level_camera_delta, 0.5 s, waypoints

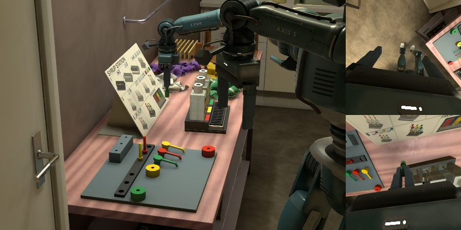R -20 699 1975, 0 100 0, 17 0 99, 8. L 129 445 1077, 0 100 0, -33 0 95, 110. Base. Camera 884, 0 39 92, 100 0 0

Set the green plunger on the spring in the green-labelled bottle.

R613442642500500500498 L500500500 B500500500
